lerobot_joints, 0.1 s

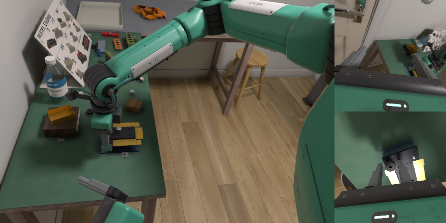R joints 69 52 -94 100 -108 72 39, 552 -296 790, 1 0 -100, 21 -98 1, 35. L joints 7 13 -44 140 -16 -76 -130, 470 27 985, 86 -31 -40, -17 -92 35, 110. Torso joints 655. Base. Camera 318 155 1379, 10 -72 -69, -97 -23 10
{"right_j1.pos": 68.7, "right_j2.pos": 52.2, "right_j3.pos": -93.9, "right_j4.pos": 100.0, "right_j5.pos": -107.7, "right_j6.pos": 72.2, "right_j7.pos": 39.3, "right_grip.pos": 32, "left_j1.pos": 7.4, "left_j2.pos": 13.5, "left_j3.pos": -44.3, "left_j4.pos": 139.5, "left_j5.pos": -15.7, "left_j6.pos": -75.6, "left_j7.pos": -129.8, "left_grip.pos": 100, "t1.pos": 654.8, "forward.pos": 0.0, "left.pos": 0.0, "turn_left.pos": 0.0}

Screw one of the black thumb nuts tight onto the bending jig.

{"right_j1.pos": 70.5, "right_j2.pos": 52.1, "right_j3.pos": -96.5, "right_j4.pos": 99.8, "right_j5.pos": -106.8, "right_j6.pos": 70.6, "right_j7.pos": 12.5, "right_grip.pos": 32, "left_j1.pos": 7.2, "left_j2.pos": 13.5, "left_j3.pos": -44.3, "left_j4.pos": 139.4, "left_j5.pos": -15.8, "left_j6.pos": -75.4, "left_j7.pos": -129.7, "left_grip.pos": 100, "t1.pos": 655.9, "forward.pos": 0.1, "left.pos": 0.1, "turn_left.pos": 0.0}
